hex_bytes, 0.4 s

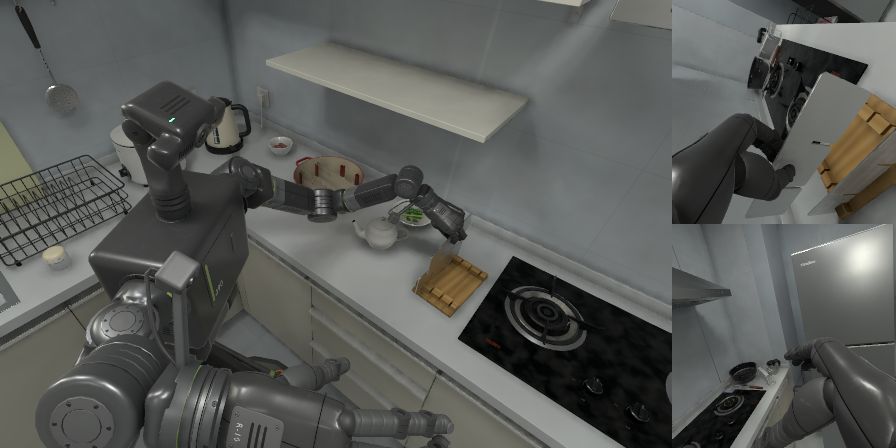R 52 333 146, 75 50 42, 63 -39 -67, 96, tips 15 -12 123, 21 106 124, 4 106 125, -13 107 122, -28 104 102. L 358 722 772, 45 86 25, -64 12 76, 0, tips 16 -43 122, 22 -56 124, 5 -55 123, -9 -38 58, -21 -38 54. Base. Camera 907, 2 66 75, 100 -3 0

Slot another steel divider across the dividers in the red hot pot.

8097F77FD800800800000800800800800800800800800800800800800800800800828C86631813816857FFF800800800800800800800800800800800800800800800800800800
